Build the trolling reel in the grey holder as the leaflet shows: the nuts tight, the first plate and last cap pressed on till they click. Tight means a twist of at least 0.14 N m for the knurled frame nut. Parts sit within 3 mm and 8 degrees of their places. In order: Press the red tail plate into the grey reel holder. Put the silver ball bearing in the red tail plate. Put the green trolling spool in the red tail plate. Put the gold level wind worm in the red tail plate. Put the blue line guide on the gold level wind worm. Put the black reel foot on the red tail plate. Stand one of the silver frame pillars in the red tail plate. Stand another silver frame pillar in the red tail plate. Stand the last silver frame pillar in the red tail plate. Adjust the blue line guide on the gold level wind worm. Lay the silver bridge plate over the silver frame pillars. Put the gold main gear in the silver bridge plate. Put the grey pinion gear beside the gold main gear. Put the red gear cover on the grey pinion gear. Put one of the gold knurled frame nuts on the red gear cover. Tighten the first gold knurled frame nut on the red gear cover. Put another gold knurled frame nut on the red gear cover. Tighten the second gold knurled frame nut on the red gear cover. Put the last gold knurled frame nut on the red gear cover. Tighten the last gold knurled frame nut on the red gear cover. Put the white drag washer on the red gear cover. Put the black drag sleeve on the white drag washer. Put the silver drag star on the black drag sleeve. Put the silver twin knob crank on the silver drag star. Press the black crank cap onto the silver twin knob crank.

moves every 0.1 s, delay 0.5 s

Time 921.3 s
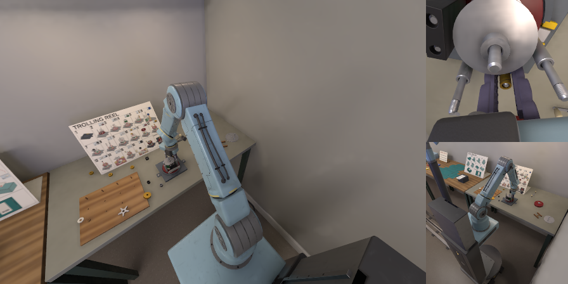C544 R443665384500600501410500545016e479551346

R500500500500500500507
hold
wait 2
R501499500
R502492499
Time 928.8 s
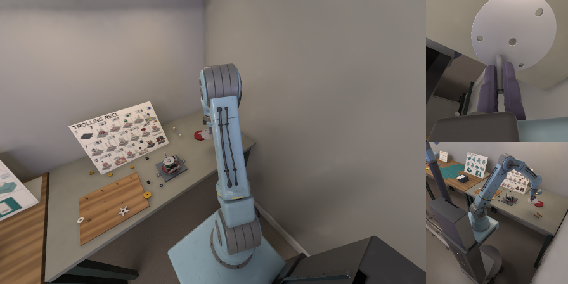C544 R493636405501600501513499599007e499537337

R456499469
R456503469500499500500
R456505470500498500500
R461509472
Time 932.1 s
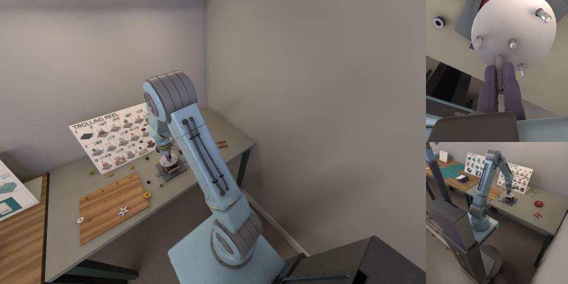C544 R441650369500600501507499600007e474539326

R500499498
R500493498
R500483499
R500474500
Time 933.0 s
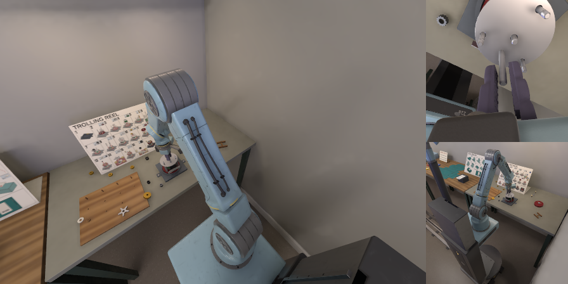C544 R441645369500600501507499600014e477536323

R477502460499488510531
R478509461499488511500
R480515462498487511500
R481520465497487511500
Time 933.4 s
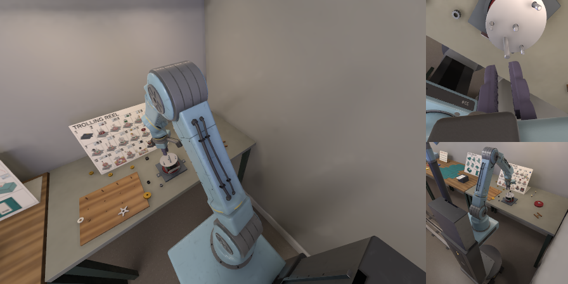C544 R439633365496600501502499600014e482530316

R482525467496486512500
R484529471496487512500
R486535474496487511500
R488540478495487510500
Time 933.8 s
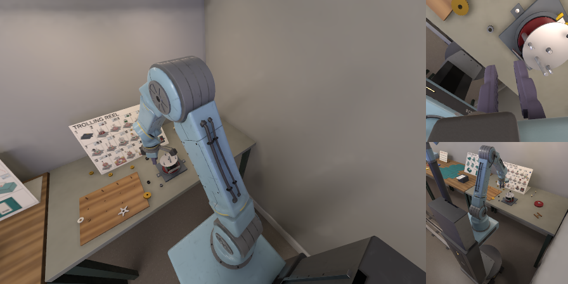C544 R429635348482598497484500599031e484529314

R491541484495489509500
R494538490496491508500
R497533493496493506500
R499524497497496504500
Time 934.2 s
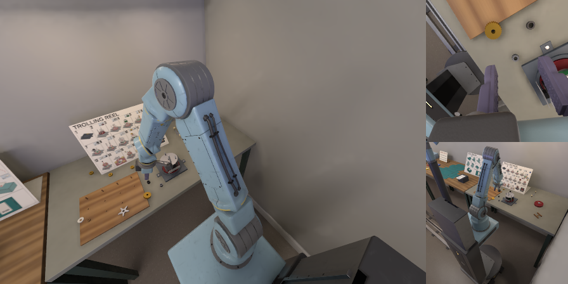C544 R422647334467594487465500594045e483535326

R500514499499498502500
hold
hold
hold
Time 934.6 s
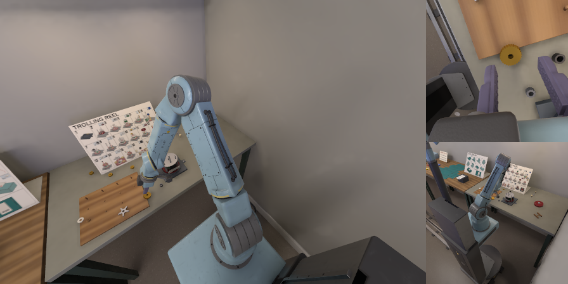C544 R418663328459588476450501587045e482552348

R499505500500500501500
R499510500
R500513501
R500513500
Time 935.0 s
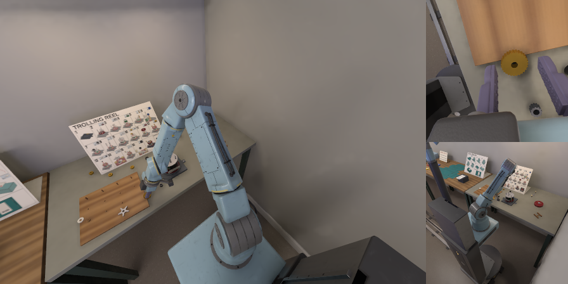C544 R418669328458587473447501585045e482556352

R500511500
R500507500
R500503501
R499501501
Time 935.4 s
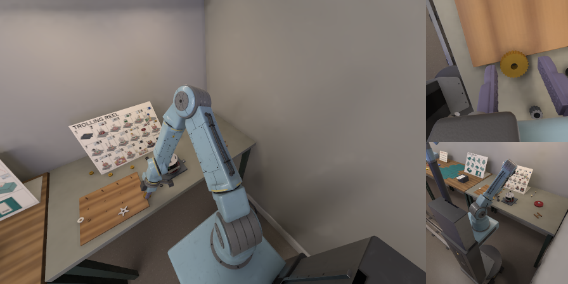C544 R418671328457586473447500585045e482559355

R499500501
hold
R500500501499500500483
hold
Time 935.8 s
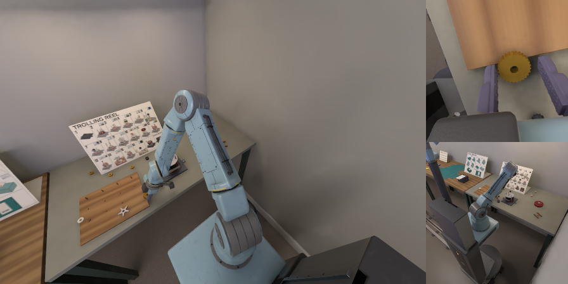C544 R418675328457586473447500585045e480563357

hold
hold
hold
hold
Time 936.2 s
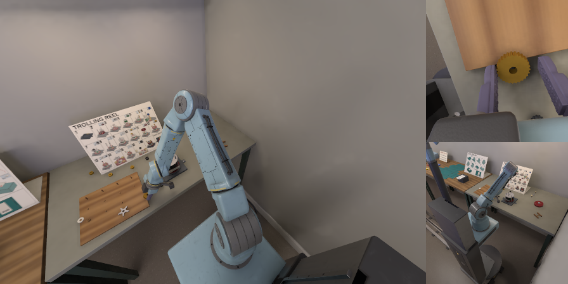C544 R417675328457586473447500585045e481563357

R500500500501500500490
hold
R500500500500500500500
hold
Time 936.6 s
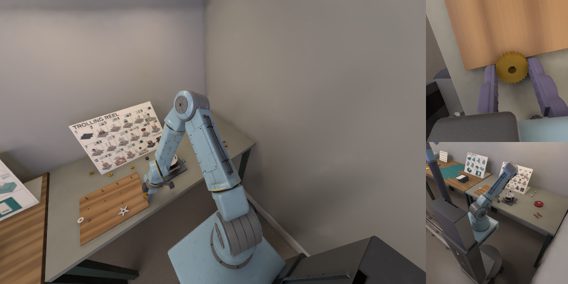C544 R417675328457586472447501585034e481563357

hold
hold
hold
R500487500500501500500
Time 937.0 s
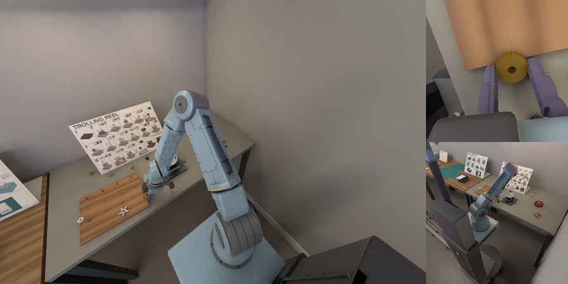C544 R417675328457586473447500585033e480563357

R500474500501502499500
R502461503502505497500
R504454507503509495500
R508452513503511494500e508449444
R511455517503512493500e507456441
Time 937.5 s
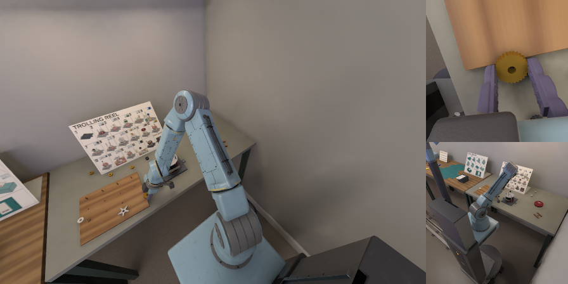C544 R417674328457586473448501585033e481561356

R513459523503514493500
R516463528503514492500
R519470533503514491500
R521476536502514491500
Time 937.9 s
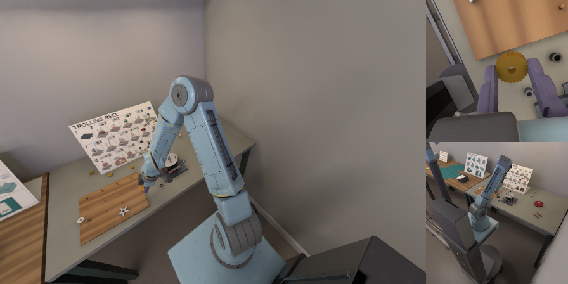C544 R419655331460590481458500591033e484541337

R523483539502514492500
R525490542502513492500
R524500539501511492500
R521508535500509494500
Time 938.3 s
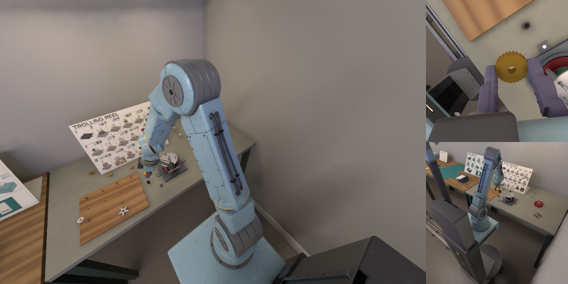C544 R426639343468594493479500598033e488529318

R514513524500506496500
R507513513501504497500
R502509504
hold
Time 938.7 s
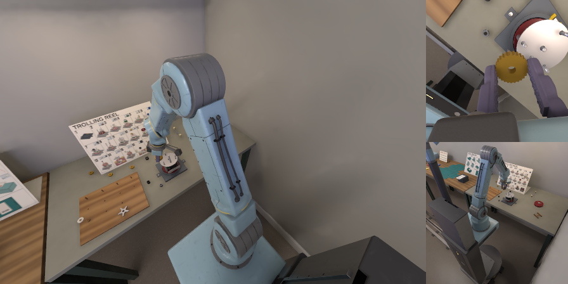C544 R437634360478598500498499600033e489528316

hold
hold
R500503499
R500506500500500501500
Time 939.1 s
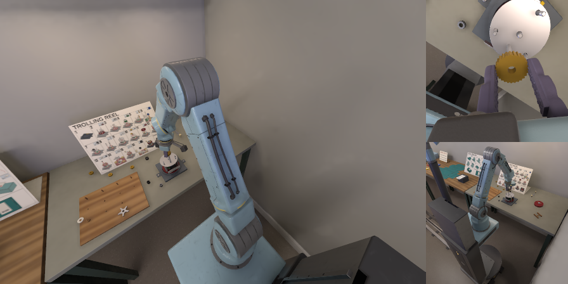C544 R441639366482598502504499600033e486531321

R500507500
R500505500
R500504499
R500504500
hold
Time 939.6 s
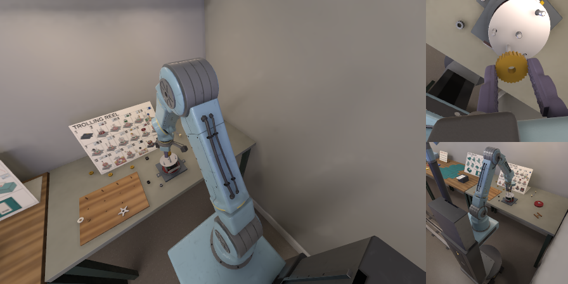C544 R441640366482598502504499600033e486531322

hold
hold
R500505500
R500512500
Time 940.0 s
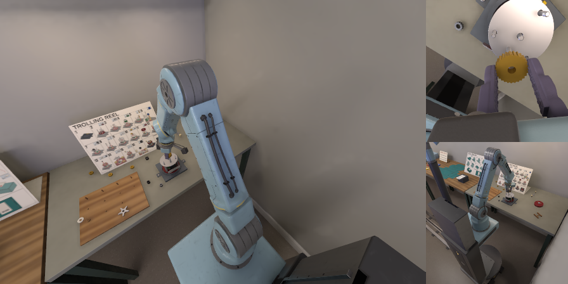C544 R441642366482598502504499600033e486532323

R500520500
R500523500
R500521500
R500517500
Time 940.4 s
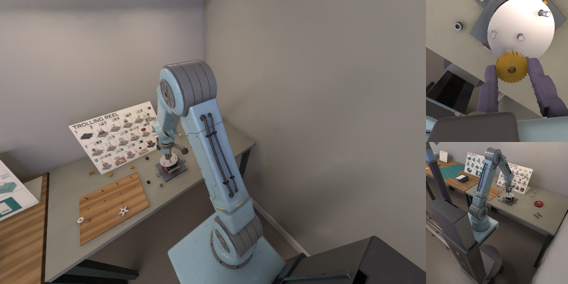C544 R441643366482598502504499600033e485533323

R500511500
R500506500
R500503500
hold
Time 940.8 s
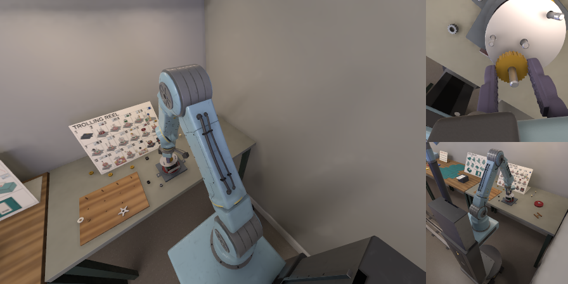C544 R441652366482598502504499600033e482537329

hold
hold
R500500500500500500510
R500500500500500500507
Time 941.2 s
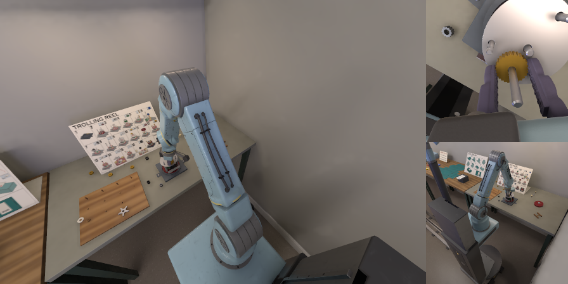C544 R441656366482598502504499600033e481538331

hold
hold
R500499500
R500499499
R500493498
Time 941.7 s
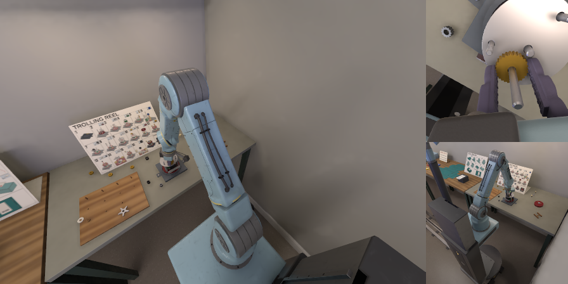C544 R441656366482598502504499600040e481538331

R500483498500501500500
R499471498500506499500
R497464497499514498500
R494465494499517498500
R493473490500517498500
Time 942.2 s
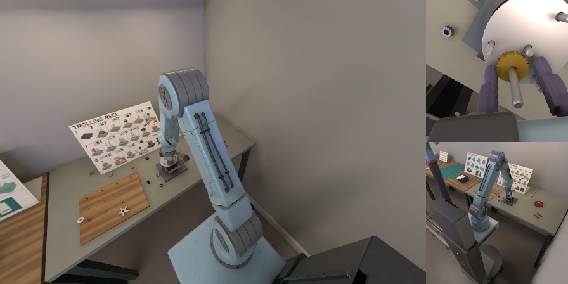C544 R441655366482598502504499600041e482538330

R491483485500517497485
R487493479499518497500
R485500476498520497500
R485504475498520497500
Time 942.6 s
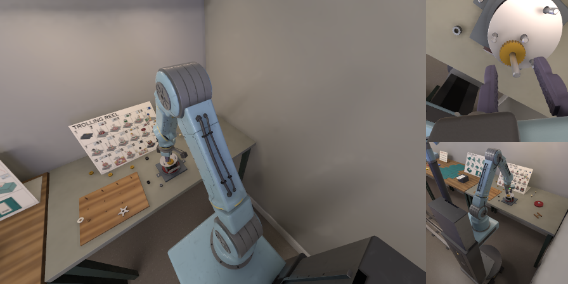C544 R440642365483599504518499598041e483531319

R486512478498522497500e477505484
R488522482498525497500
R490531487498526498500
R493535491497526498500
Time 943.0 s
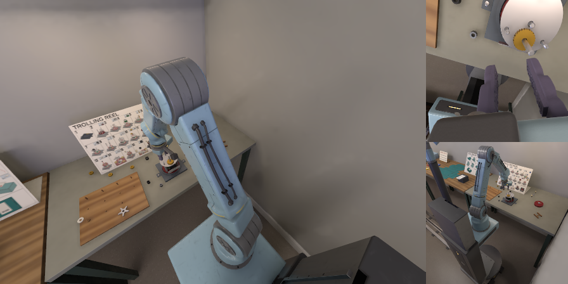C544 R435636357488599506544499590025e479529309

R495537494497526498500
R495537496497525498500
R497537498497523499500
R498537499498520499500
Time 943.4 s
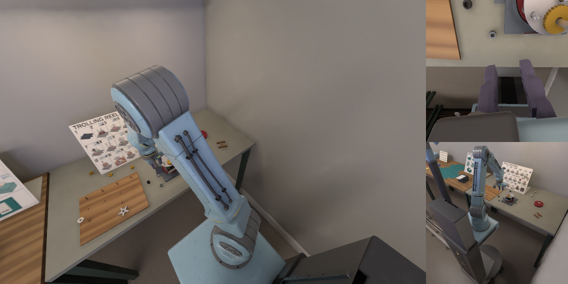C544 R429643349494600506572499570026e468533304

R499530500498515499500
R499522500498510500500
R500512501499506500500
R500505500
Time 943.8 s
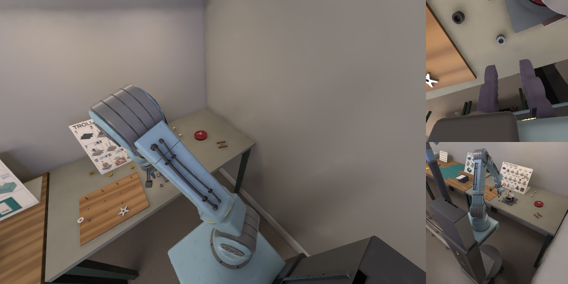C544 R427659346499600503593500537026e455543307

hold
R500500500
hold
R500501500
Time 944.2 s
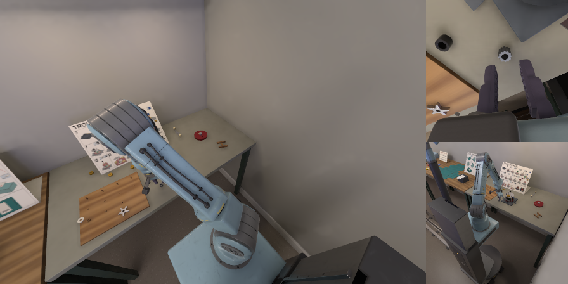C544 R427671346500600500598500518026e449550311

R500505500
R501509500
R501511500
R500510500
R500507501
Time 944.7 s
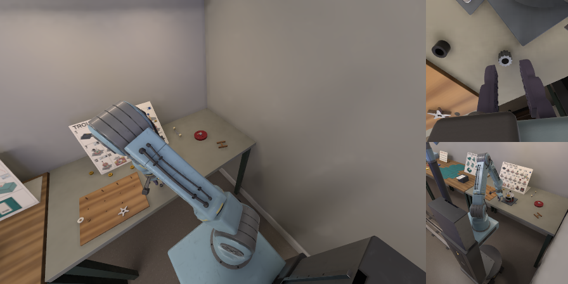C544 R426671346500600500599499517026e448550311

R500504501
R501501500
R501500500
R501500500
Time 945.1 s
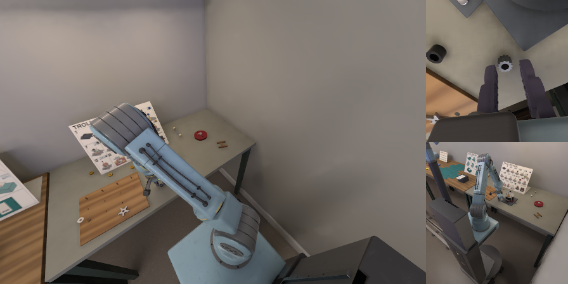C544 R427675346501600500599499517026e447553313

hold
R500500499500500500475
R500500500
hold
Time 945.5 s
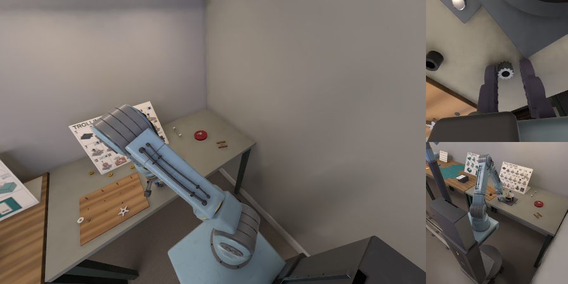C544 R427677346500600500599499517026e447553314

hold
hold
hold
hold
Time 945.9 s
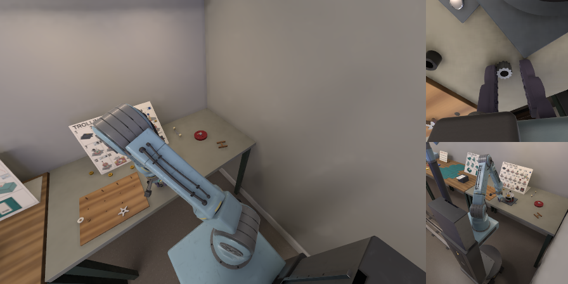C544 R427677346500600501599499517019e447553314

hold
R500487500500499500500
R500473500500498500500
R501458501500496501500
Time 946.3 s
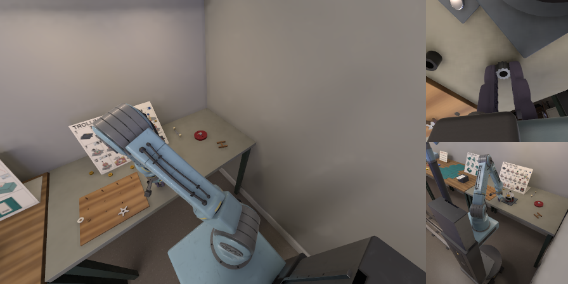C544 R427677346500600501599499517014e447553314

R501450503500493500500
R502445505500491500500
R502448507500491500500
R503455510500491500500
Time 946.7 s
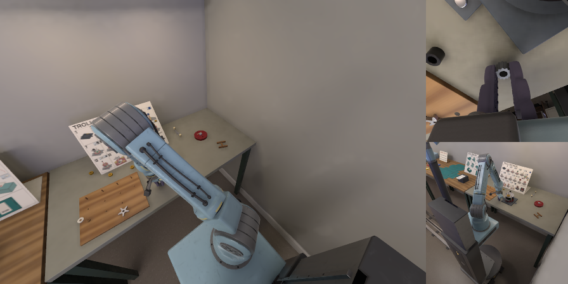C544 R427671346500600501598500518014e449550312

R504465514500492499500
R506481521500493499500
R508494528500494500500e502503513
R510499537500493500500e499507521
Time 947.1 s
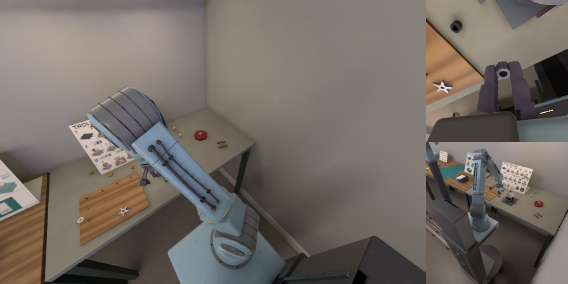C544 R428649348500600501595500530014e461537304

R511500542500492500500e500509526
R510501537500493500500e501508523
R508504527500495500500e500508518
R505514515500496500500
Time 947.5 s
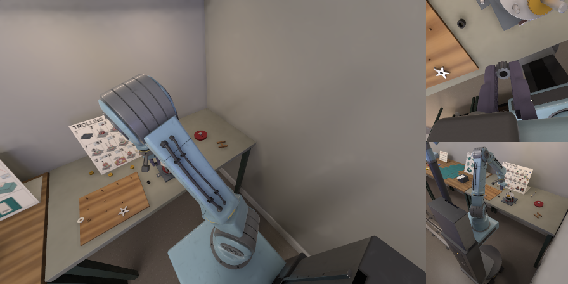C544 R431639357500600501592499540014e466535306

R503525509500496500500
R501525504500497500500
R501520502500498500500
R500511500
